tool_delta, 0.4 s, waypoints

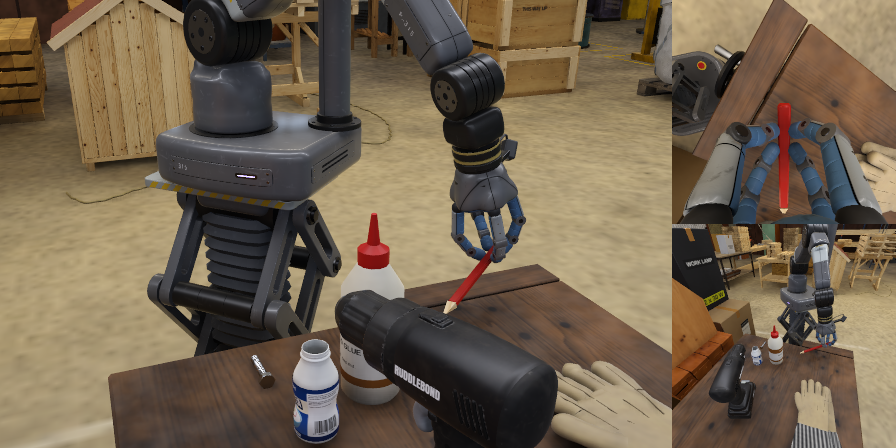R 208 374 806, 23 97 9, 15 6 -99, 17, tips 0 -15 123, 15 0 122, 0 15 122, -15 0 122. Camera 466, 0 39 92, 100 0 0

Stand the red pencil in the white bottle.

R431515398504538532485t500505498i493500497m500494497r506500497
